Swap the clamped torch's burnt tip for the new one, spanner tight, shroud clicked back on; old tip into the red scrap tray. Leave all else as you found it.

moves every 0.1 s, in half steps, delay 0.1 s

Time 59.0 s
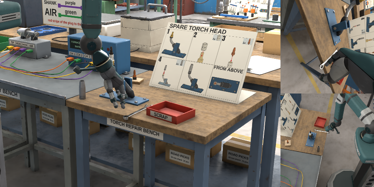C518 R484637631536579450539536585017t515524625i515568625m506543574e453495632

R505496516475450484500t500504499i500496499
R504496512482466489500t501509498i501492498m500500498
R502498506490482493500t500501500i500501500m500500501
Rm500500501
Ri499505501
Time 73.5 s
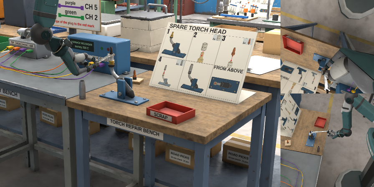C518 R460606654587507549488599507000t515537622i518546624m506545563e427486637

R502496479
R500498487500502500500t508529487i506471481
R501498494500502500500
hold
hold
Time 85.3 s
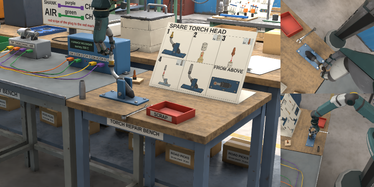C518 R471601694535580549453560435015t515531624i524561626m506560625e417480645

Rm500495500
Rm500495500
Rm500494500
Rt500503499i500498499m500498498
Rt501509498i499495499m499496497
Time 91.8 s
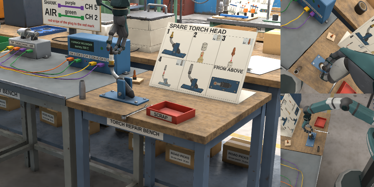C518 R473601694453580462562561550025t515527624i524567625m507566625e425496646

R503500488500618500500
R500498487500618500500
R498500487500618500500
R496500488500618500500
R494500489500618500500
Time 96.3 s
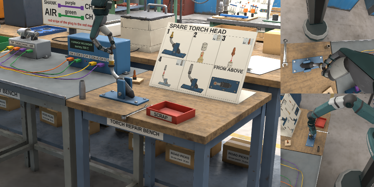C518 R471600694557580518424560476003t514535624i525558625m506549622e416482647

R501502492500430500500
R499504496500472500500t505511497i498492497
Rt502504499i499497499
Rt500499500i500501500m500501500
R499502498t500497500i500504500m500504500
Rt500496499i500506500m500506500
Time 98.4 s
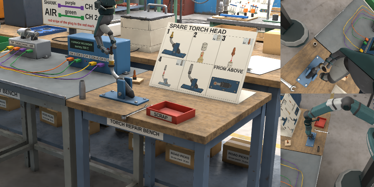C518 R472600695539580454448560561025t515526624i524566625m506567625e419493651

R512500503502618499500
R513500500502618499500
R513498498500620500500
R512500493500620500500
R511500492500618500500
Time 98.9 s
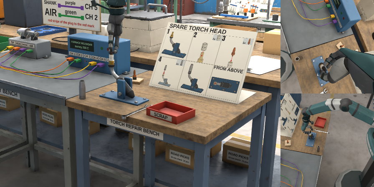C518 R472600695478580443528561574025t515526624i524566625m506567625e423497648

R508500491500618500500
R506500491500618500500
R503500488502618499500
R502500486502618499500
R498500487500618500500
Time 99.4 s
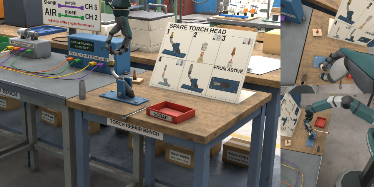C518 R473600694440580492579560511025t515526624i524566625m506567625e425491643

R496500488500618500500
R494498489500618500500
R492500489500618500500
R490500493500618500500
R488500497500618500500
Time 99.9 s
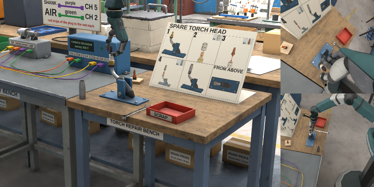C518 R472600693464580548549560437025t515526624i524566625m506567625e422483641

R487500500500618500500
R487500500498618501500t500504500i500496500m500495500
R487500502498620501500
R488500504500612500500t500504500i500495500m500495500
R492500503500572500500t500504500i500495500m500495500
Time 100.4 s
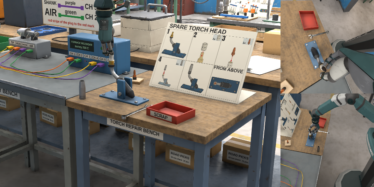C518 R471600694524580555468560427018t515530624i524563625m506563625e418480644

R498500501i500495500m500495500
Rt500504500i500497500m500495500
Rt500499500i500501500m500495500
R502500499500492500500t500503499i499497499m500499499
R506500498500454500500t501510497i499494498m500496497
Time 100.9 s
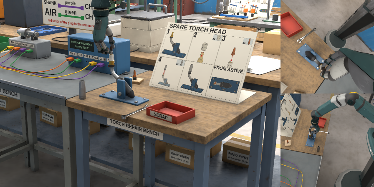C518 R471600693535580549454560435013t515531625i524560626m506557626e417480644

R512500496500410500500t501515496i499492498m500495497
R515500496500386500500t501511497i499493498m500497498
R514500499500382500500t501511497m500496499
R514500502502382499500t501512496i498493498m500496498
R511502504502380499500t502513496i498492497m500497499
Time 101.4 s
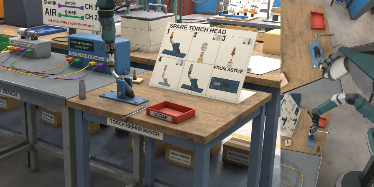C518 R472600693486580558517560422007t515534624i524559626m506553623e421482641

R510502507502380499500t502514495
R509502508500382500500t503513496i498491497
R507502510500382500500
R504502512500382500500
R501502512500382500500
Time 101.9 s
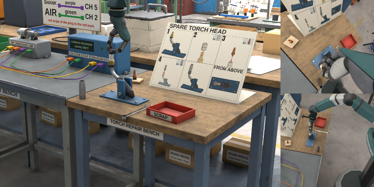C518 R473600694442580517577560478006t514535624i524559626m506552623e425490643

R497502512500382500500
R494502512500382500500
R493502510500380500500
R490502510500380500500
R489502508498382501500
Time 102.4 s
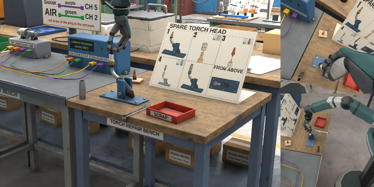C518 R473600695458580458557560557006t514535624i524559626m506552623e424496647

R486502505498382501500
R485502504498382501500
R486502501498382501500t504513496
R486502498498382501500
R486502495500382500500
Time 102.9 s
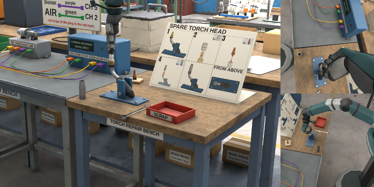C518 R472600695516580442479560577006t514535624i524559626m506552623e420494650

R487502492500380500500
R490502490498380501500
R493502488498382501500
R495502486498382501500
R498502487500382500500t505514495
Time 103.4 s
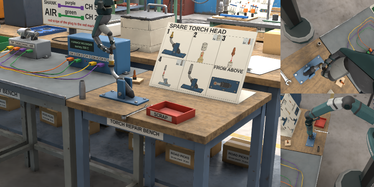C518 R471600695559580486422560518006t514535624i524558625m506552623e416485649

R500500487500382500500
R503500488500390500500
R501502492500430500500
R500502497500472500500t503510497i498493498
Rt501504499i499498499
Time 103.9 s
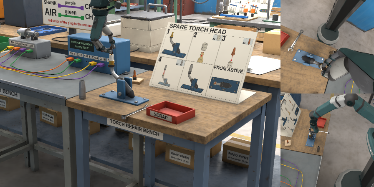C518 R471600694549580535435560454006t515534624i524558625m506552622e416481646

Rt500499500i500501500m500501500
Rt500497500i500504500m500504500
Rt500496499i500506500m500506500
R500500500t500493500i500509500m500511502
Rt500495500i500506500m500510502
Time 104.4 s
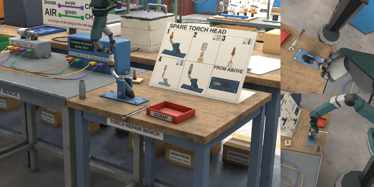C518 R471600694549580535435560453015t515530624i524563625m506556622e416481646

Rt500498501i500502500m500510503
R500500500500508500500
R498500504500548500500
R497500510500590500500
R498500514500612500500
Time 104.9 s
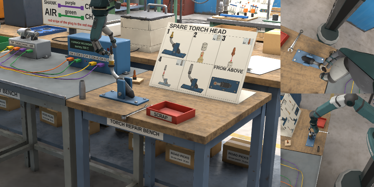C518 R471600694555580523426560469025t515527625i524567625m506567625e416482647

R501500514500618500500
R502500513500620500500
R506500511500618500500
R507500510500618500500
R512500509500618500500
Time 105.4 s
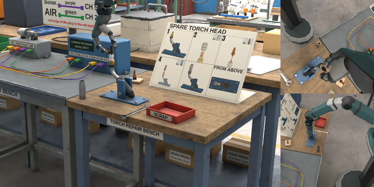C518 R471600695548580463436560548025t515527625i524567625m506567625e418491650

R512500506500620500500
R514502502502618499500
R513500500502618499500
R513500498500618500500
R511500494500618500500
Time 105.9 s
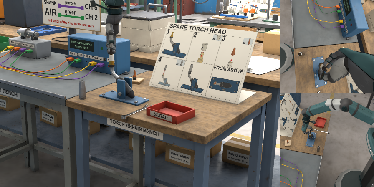C518 R472600695491580440512560579025t515527625i524567625m506567625e423497649

R510500493500618500500
R510500490502618499500
R507500490500618500500
R503500488500618500500
R500498487500618500500
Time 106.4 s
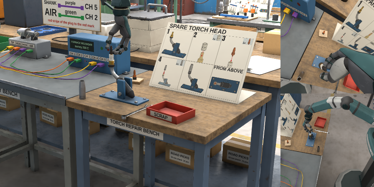C518 R473600694443580479575561528025t515527625i524567625m506567625e425493644

R498500487500618500500
R496500488500618500500
R494500489500618500500
R493500490500620500500
R490500493500620500500
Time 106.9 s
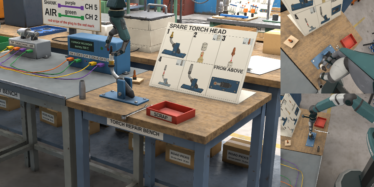C518 R472600693454580539561560448025t515527625i524567625m506567625e423484641

R488500494500618500500
R486500498500618500500
R486500501500618500500t500506500i500495500m500495500
R488500504500618500500
R488500504498610501500t500506500i500495500m500495500
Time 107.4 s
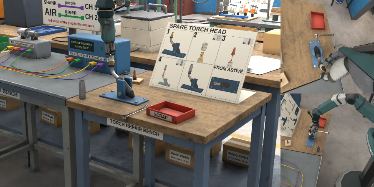C518 R472600693512580559485561422020t515529625i524564625m506564625e418480643

R492500503498572501500t500505500i500495500m500495500
Rt500501500i500497500m500495500
Ri499500500m500495500
R500500500500500500500m500495500
R500500500m500495500
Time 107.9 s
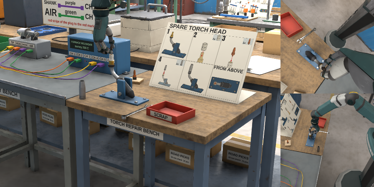C518 R471600694535580549453560435013t514532625i524561626m506557626e417480644

Rm500494500
R502500499500492500500t501506499i500497499m500498499
R508500497500452500500t501512496i500494498m500497497
R512500496500410500500t502517495i499492498m500495496
R514500495500388500500t501515495i499492498
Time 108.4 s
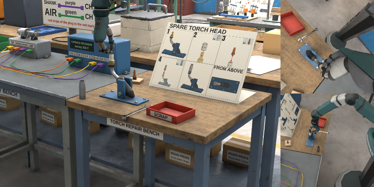C518 R471600694523580555469560426007t515535624i524560625m506553624e418480643

R512500496500382500500t501515495i498492497m500496498
R513500500500380500500m500498499
R512502503502380499500t502514495i498492497
R511502504502382499500i498491497
R510500507500382500500
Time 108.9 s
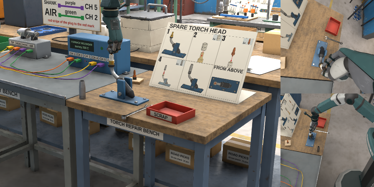C518 R472600694463580548549560437004t514536624i524560625m506550623e423484641

R509502508500382500500
R506502511500380500500
R502500513500382500500
R500500513500382500500
R497502512500382500500
